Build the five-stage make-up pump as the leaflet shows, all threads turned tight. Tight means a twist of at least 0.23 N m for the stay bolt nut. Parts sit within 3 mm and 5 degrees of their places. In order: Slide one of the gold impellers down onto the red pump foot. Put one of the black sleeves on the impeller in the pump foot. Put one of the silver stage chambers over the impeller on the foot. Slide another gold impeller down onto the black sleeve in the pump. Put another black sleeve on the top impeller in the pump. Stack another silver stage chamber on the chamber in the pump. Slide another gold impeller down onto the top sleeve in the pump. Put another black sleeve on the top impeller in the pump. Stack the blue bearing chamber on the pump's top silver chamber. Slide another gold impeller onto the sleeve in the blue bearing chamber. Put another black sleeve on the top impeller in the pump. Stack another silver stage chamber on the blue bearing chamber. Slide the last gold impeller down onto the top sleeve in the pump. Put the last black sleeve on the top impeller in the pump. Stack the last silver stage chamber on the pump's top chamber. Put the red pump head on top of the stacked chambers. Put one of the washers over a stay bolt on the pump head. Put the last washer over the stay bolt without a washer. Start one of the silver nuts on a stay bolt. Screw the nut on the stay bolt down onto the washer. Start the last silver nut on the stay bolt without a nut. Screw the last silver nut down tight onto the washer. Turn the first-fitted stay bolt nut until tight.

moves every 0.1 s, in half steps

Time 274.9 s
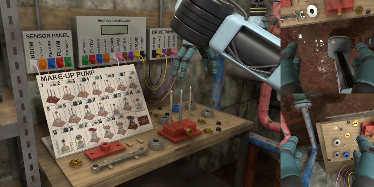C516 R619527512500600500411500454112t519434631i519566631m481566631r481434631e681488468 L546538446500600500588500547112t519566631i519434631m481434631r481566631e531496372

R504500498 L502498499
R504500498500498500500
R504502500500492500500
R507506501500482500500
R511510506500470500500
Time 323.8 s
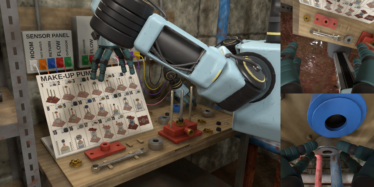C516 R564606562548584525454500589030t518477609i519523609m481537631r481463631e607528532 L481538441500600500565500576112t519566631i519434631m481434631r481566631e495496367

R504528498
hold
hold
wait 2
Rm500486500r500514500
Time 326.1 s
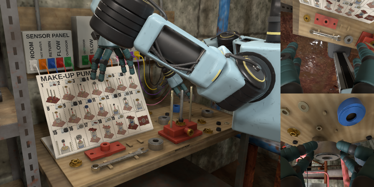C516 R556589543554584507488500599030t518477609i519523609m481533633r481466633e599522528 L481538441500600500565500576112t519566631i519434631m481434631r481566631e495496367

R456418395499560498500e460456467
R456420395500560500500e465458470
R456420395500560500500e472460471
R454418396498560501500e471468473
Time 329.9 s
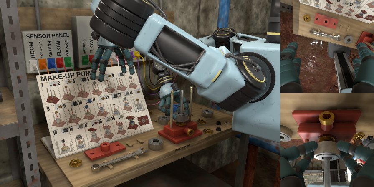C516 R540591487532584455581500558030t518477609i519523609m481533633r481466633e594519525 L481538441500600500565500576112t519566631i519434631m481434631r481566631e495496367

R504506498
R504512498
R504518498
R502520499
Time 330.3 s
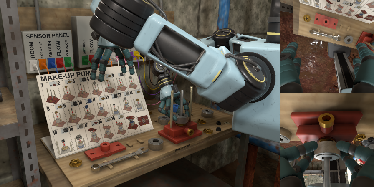C516 R540593487532584455581500558030t518477609i519523609m481533633r481466633e594520525 L481538441500600500565500576112t519566631i519434631m481434631r481566631e495496367

R502520499
R502518499
R502512499
hold
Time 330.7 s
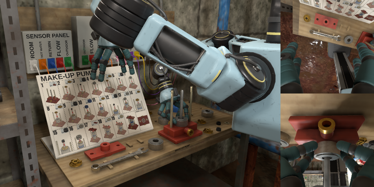C516 R540596487532584455581500558030t518477609i519523609m481533633r481466633e593522525 L481538441500600500565500576112t519566631i519434631m481434631r481566631e495496367

hold
hold
Rm500504500r500498500
Rm500506500r500497500
Rm500508500r500496500
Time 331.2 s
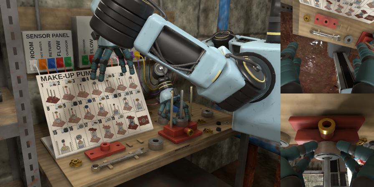C516 R540596487532584455581500558030t518477609i519523609m481536633r481464633e593522525 L481538441500600500565500576112t519566631i519434631m481434631r481566631e495496367

Rm500507499r500496500
R504500498r500499500
Rm500504500r500501500
Rm500501500r500503500
Rm500499501r500504500
Rm500497501r500503500
Rm500496501r500501500
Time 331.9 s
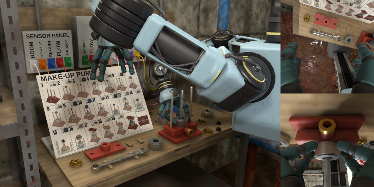C516 R540596487532584455581500558030t518477609i519523609m481537633r481465633e593522525 L481538441500600500565500576112t519566631i519434631m481434631r481566631e495496367

Rm500495501r500499500
hold
Rm500497500
Rm500499499
R498492505
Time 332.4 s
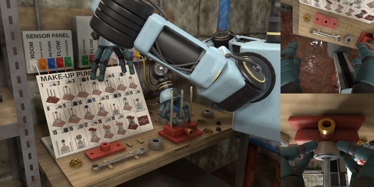C516 R540596487532584455581500558030t518477609i519523609m481534633r481464633e593522525 L481538441500600500565500576112t519566631i519434631m481434631r481566631e495496367

R492480512499500503500m500501500
R486464523t500498500i500502500m500503501r500498500
R481452530t500497501i500503501m500505501r500496500
R482456530500502500500t500490507i500510507m500507500r500494500
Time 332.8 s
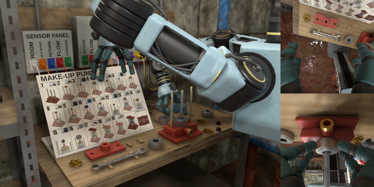C516 R538591491531584455582501558034t518475610i519525610m481538634r481462633e593521524 L481538441500600500565500576112t519566631i519434631m481434631r481566631e495496367

R489470520t500489509i500511509m500506499r500495499
R495486509t500491507i500509507m500503498r500498496
Rt500496503m500499493r500502491
Rm500495487r500506486
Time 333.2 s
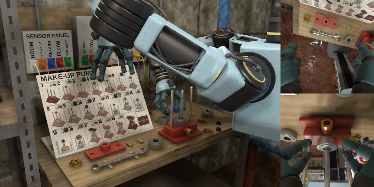C516 R536588493531584455582501557053t519465618i519534617m481541630r481460628e593520524 L481538441500600500565500576112t519566631i519434631m481434631r481566631e495496367

Rm500494486r500506488
Rm500496490
Rt500496504i500505505m500502499r500497501
Rt500486511i500515511m500514509r500486510
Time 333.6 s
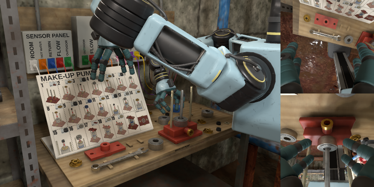C516 R536588493531584455582501557058t519462620i519537620m481537620r481463620e592520524 L481538441500600500565500576112t519566631i519434631m481434631r481566631e495496367

Rt500479513i500520513m500520512r500479513
Rt500475509i500523510m500523510r500477510
Ri500518504m500518504r500481504
Rt500490500i500512501m500512501r500488501
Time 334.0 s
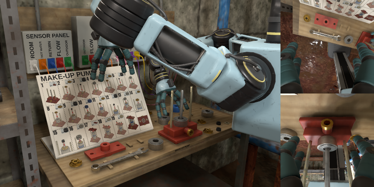C516 R536588493531584455582501557109t518436631i519562631m481562631r481438632e592520524 L481538441500600500565500576112t519566631i519434631m481434631r481566631e495496367

hold
Ri500503500
R503500501500502500500t500506500i500493500m500494500r500506500
R500502515503518501500t500512500i500488500m500488500r500512500e509494505
R495504533505538502500t500512500i500488500
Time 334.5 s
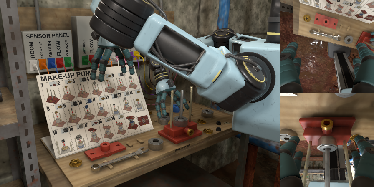C516 R536588493530584454583501555104t518440631i519560631m481561632r481439632e593519524 L481538441500600500565500576112t519566631i519434631m481434631r481566631e495496367

R490504557512566503500t500511499i500489499m500489499r500510499
R486506574518586505500t500511500i500489500m500489500r500510500
R484506583522602506500t500512500i500489500m500489500r500510500
R485508585525608502500t500513500i500488500m500488500r500511500e563468520
